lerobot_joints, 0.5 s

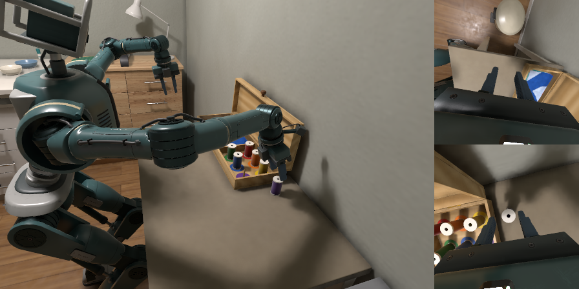R joints 108 40 -112 72 -84 67 -150, 632 -287 888, 34 0 -94, 2 -100 0, 49. L joints 131 70 -110 121 104 -93 -41, 386 301 968, 17 0 -98, 98 0 17, 36. Torso joints 264. Base. Camera 230 -833 1354, 29 81 -51, 95 -30 5
{"right_j1.pos": 107.6, "right_j2.pos": 39.9, "right_j3.pos": -112.0, "right_j4.pos": 72.0, "right_j5.pos": -83.9, "right_j6.pos": 67.3, "right_j7.pos": -149.8, "right_grip.pos": 44, "left_j1.pos": 131.3, "left_j2.pos": 70.4, "left_j3.pos": -109.7, "left_j4.pos": 120.8, "left_j5.pos": 103.9, "left_j6.pos": -93.3, "left_j7.pos": -41.0, "left_grip.pos": 33, "t1.pos": 263.7, "forward.pos": 0.0, "left.pos": 0.0, "turn_left.pos": 0.0}

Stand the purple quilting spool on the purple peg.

{"right_j1.pos": 104.5, "right_j2.pos": 40.0, "right_j3.pos": -112.6, "right_j4.pos": 71.9, "right_j5.pos": -85.6, "right_j6.pos": 64.0, "right_j7.pos": -149.1, "right_grip.pos": 44, "left_j1.pos": 131.3, "left_j2.pos": 70.4, "left_j3.pos": -109.7, "left_j4.pos": 120.8, "left_j5.pos": 103.9, "left_j6.pos": -93.4, "left_j7.pos": -41.0, "left_grip.pos": 33, "t1.pos": 263.6, "forward.pos": -0.1, "left.pos": 0.0, "turn_left.pos": 0.0}
